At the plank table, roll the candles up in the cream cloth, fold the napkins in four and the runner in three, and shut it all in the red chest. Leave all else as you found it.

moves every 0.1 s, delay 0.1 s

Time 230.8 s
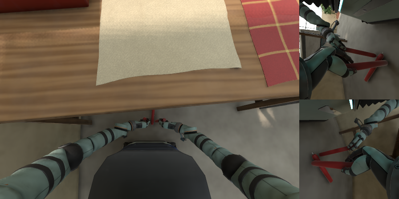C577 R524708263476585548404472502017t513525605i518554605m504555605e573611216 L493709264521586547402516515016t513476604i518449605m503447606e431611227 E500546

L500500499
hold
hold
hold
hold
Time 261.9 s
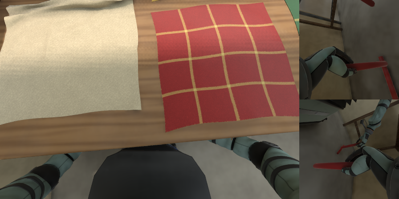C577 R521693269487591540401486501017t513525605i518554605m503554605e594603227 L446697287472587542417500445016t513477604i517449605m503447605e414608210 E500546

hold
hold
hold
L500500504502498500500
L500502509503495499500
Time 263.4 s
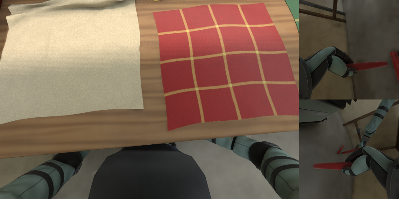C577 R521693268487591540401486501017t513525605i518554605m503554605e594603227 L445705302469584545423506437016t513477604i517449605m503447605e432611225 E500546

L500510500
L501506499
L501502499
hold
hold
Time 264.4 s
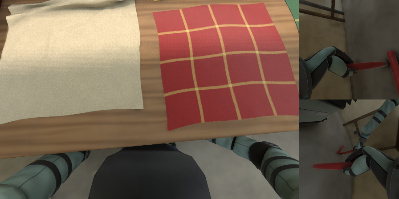C577 R521693268487591540401486501017t512525604i518554605m503554605e594603227 L445710302469584545423506437016t513477604i517449605m503447605e436610232 E500546

hold
hold
L500497497
L499497494500501500500
L499497492500502500500
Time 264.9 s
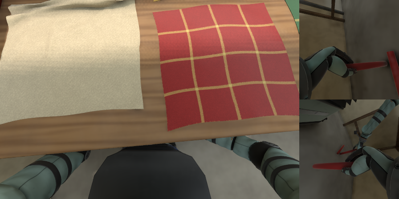C577 R521693268487591540401486501017t512525604i518554605m503554605e594603227 L445710301469584545423506437016t513477604i517449605m503447605e436611230 E500546

L500497491500502500500
L500497491500502500500
L500498490499502500500
L500498491499503500500
L499498490
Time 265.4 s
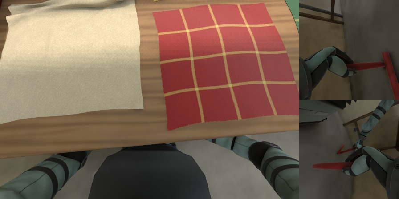C577 R521693268487591540401486501017t512525604i518554605m503554605e594603227 L445709297471584545420505440016t513477604i517449605m503448605e432611224 E500546

L500498490500502500500t499485495i500505498m500507497
L500498490500503500500
L500498491500503500500
L499498491499502500500
L500498490499502500500
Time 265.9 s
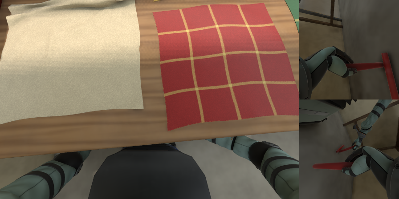C577 R521693268487591540401486501017t512525604i518554605m503554605e594603227 L445709291473584546418504444016t513476604i518449605m503448605e429611219 E500546

L500498491500502500500
L499498491500502500500
L499498490499502500500
L500498491499502500500
L500499490500502500500
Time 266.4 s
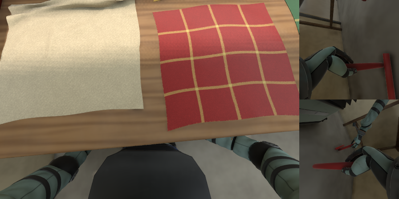C577 R521693269487591540401486501017t512525604i518554605m503554605e594603227 L445709286474585546416504447016t513476604i518449605m503447605e426611215 E500546

L499498491500502500500
L499498491500502500500
L499499490499503500500
L500498491
L500498491500502500500
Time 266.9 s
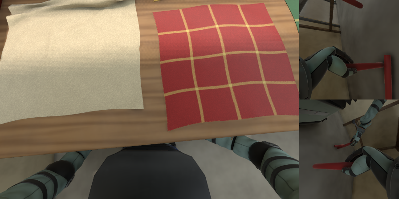C577 R521693269487591540401486501017t512525604i518554605m503554605e594603227 L444709281476585546413503450016t513476604i518449605m503447605e423611212 E500546

L500499490500502500500
L500498491500502500500
L499498491499502500500
L499498491499503500500
L500499490
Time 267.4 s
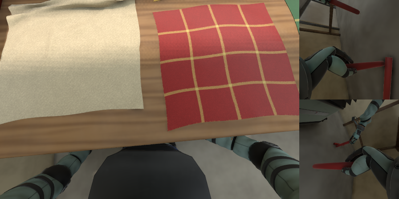C577 R521693269487591540401486501017t512525604i518554605m503554605e594603227 L444709276478586546411502454016t513476604i518449605m503447605e421610208 E500546

L500499491500502500500t498486496
L500498492500502500500
L499498493
L499498495499501500500
L500498497
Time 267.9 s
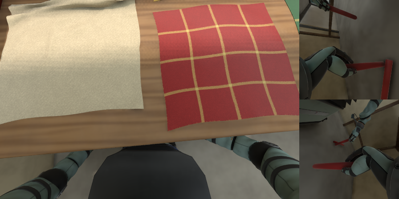C577 R521693269487591540401486501017t512525604i518554605m503554605e594603227 L444709272480586547410502457016t512477604i518449605m503447605e419609206 E500546

hold
hold
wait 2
L500499500
hold
L501499500
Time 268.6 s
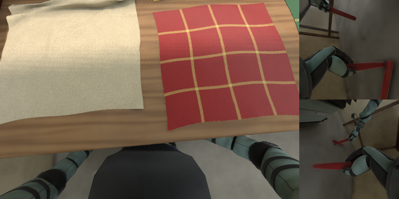C577 R521693269487591540401486501017t512525604i518554605m503554605e594603227 L444710272480586546410502457016t512477604i518449605m503447605e419609206 E500546

hold
L500498500
hold
L500498501
L501498505501499501500
L500499510501498501500
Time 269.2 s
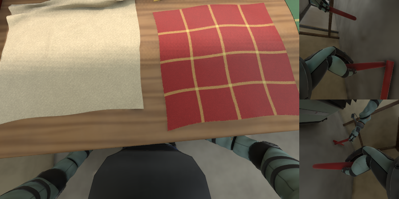C577 R521693269487591540401486501017t512525604i518554605m503554605e594603227 L444710272480586547410502457016t512477604i518449605m503447605e420610207 E500546

L494498513501496500500
L486498514501494500500
L482498514501493500500t501485496i500505499
L482498514502493500500
L482497514502494500500
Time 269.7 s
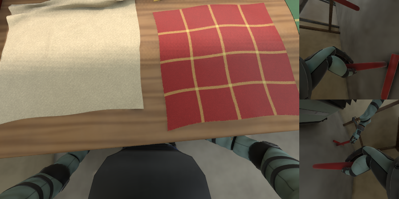C577 R521693269487591540401486501017t512525604i518554605m503554605e594603227 L438710280475585546414503448016t512477604i518449605m503447605e422610211 E500546

L482497513501494500500
L482498514501493500500
L483498514501493500500
L483497513501493500500
L482497514501493500500
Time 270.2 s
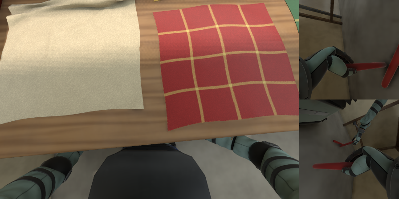C577 R521693269487591540401486501017t512525604i518554605m503554605e594603227 L428709288470584544422505438016t512476604i518449605m503447605e422610218 E500546

L482498514501493500500
L483498513501493500500
L487497511501495500500
L491497507501497501500
L492498500
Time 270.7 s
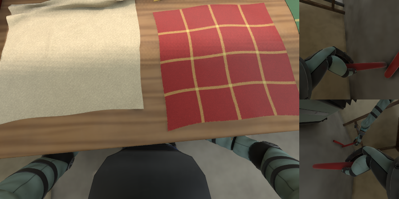C577 R521693268487591540401486501017t512525604i518554605m503554605e594603227 L419709295466584542429506430016t512476604i518449605m503447605e423609226 E500546

L492498496
L490498493
L489498491499500500500
L489498491
L489498490
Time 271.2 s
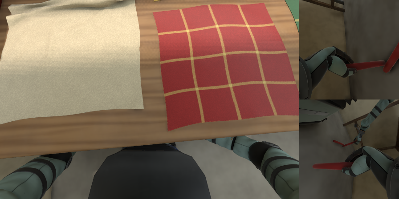C577 R521693268487591540401486501017t512525604i518554605m503554605e594603227 L414710292465584541430505429016t512476604i518449605m503447605e420609224 E500546

L489498490
L489498490
L490499489499500500500
L491499489
L495498494
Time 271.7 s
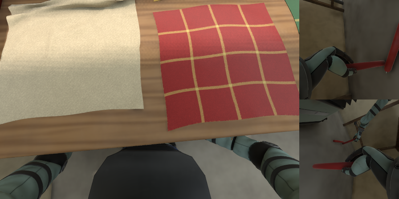C577 R521693269487591540401486501017t512525604i518554605m503554605e594603227 L408710286465584541430505429016t512476604i518449605m503447605e417608221 E500546

hold
hold
L496497494
L493497489499500501500
L492498487
